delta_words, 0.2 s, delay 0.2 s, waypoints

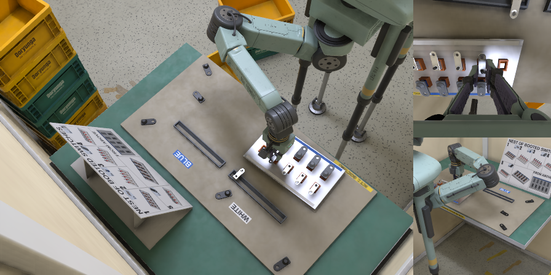R 120 1304 567, 1 100 0, -75 0 66, 14. Base. Camera 1376, -7 90 44, 100 8 0

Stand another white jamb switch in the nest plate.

R right 2 down 2 near 2 tipaway 0 close 6
